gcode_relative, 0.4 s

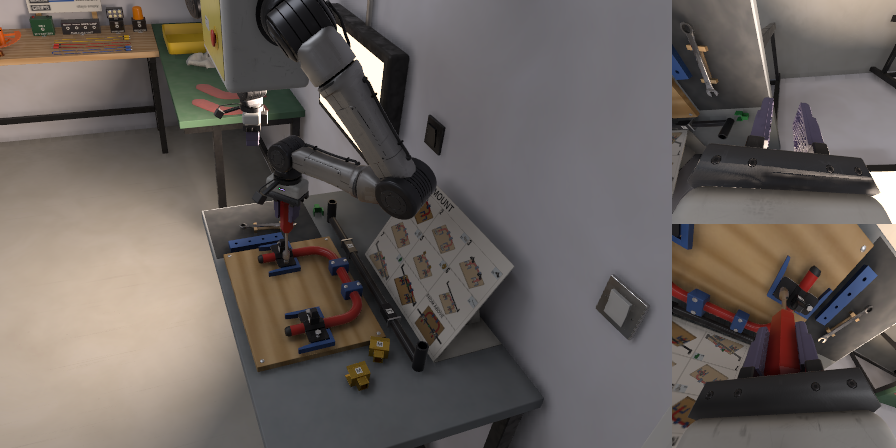R 54 -95 203, -1 1 -100, -68 74 1, 29. L 62 321 207, 0 0 -100, 26 96 -1, 28. Base. Camera -266 -1189 993, 31 75 -58, 94 -35 6

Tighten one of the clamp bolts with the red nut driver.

T1 G91 G1 X0.2 Y-0.2 Z-13.0 A0.0 B0.0 C0.0 S0.0
